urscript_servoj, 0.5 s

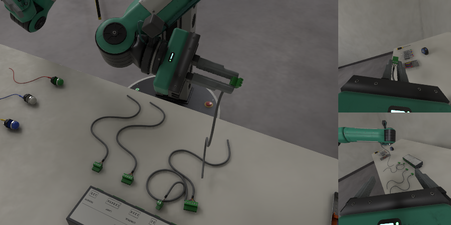R joints 40 26 -10 118 -104 77 -4, 593 -125 321, 45 84 -31, 85 -51 -15, 110. L joints 111 12 -134 61 -117 116 88, 753 347 317, 0 98 -18, 85 -10 -51, 14. Torso joints 638. Camera 1200 374 695, -66 -20 -72, -29 96 0
servoj([0.7023, 0.4495, -0.1763, 2.0665, -1.8232, 1.3427, -0.0636]) # right
rq_move(0) # right
servoj([1.9363, 0.2100, -2.3450, 1.0570, -2.0441, 2.0175, 1.5293]) # left
rq_move(223) # left
set_torso([0.638])

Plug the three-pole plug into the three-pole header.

rq_move(255) # left
